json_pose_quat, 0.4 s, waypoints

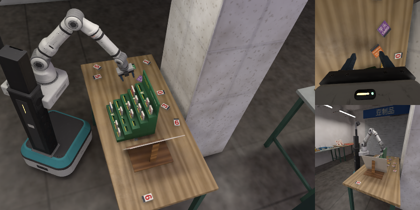R 282 -517 128, 26 -16 -95, 56 -78 28, 71. Base. Camera -1071 -1005 1572, 63 11 -77, 30 -95 11
{"arm": {"position": [0.282, -0.517, 0.128], "rotation": [0.116, 0.939, 0.308, 0.099], "gripper": 0.071}, "base": [0.000, 0.000, 0.000]}

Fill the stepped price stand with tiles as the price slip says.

{"arm": {"position": [0.364, -0.543, 0.078], "rotation": [0.123, 0.847, 0.515, -0.051]}}
